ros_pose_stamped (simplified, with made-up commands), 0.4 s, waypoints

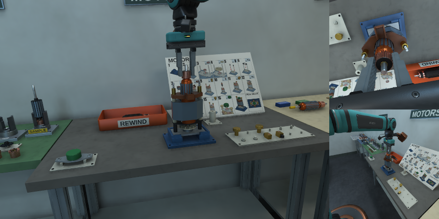R 690 0 233, 0 0 -100, 31 95 0, 28. Base. Camera 110 379 313, 86 -43 -28, -47 -88 -6
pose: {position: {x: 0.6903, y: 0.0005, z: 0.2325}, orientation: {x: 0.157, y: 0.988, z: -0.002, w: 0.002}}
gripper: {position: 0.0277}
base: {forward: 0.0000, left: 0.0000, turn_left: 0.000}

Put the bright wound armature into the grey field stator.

pose: {position: {x: 0.6904, y: 0.0004, z: 0.1875}, orientation: {x: 0.157, y: 0.988, z: -0.002, w: 0.000}}
gripper: {position: 0.0000}
base: {forward: -0.0001, left: -0.0002, turn_left: 0.000}
